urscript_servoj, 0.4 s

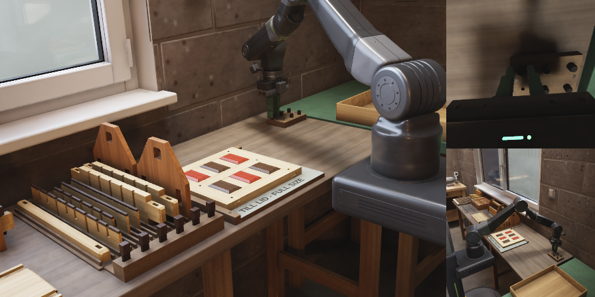R joints 20 68 50 0 62 -20, 673 -287 836, 0 0 -100, 0 -100 0, 22. Torso joints 484. Base. Camera -434 1043 1359, 67 -66 -35, -71 -70 -6
servoj([0.3430, 1.1787, 0.8811, 0.0040, 1.0831, -0.3406])
rq_move(205)
set_torso([0.484])
set_base([0.000, 0.000, 0.0000])

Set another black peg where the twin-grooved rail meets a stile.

servoj([0.3431, 1.1550, 0.8812, 0.0040, 1.1066, -0.3406])
rq_move(254)
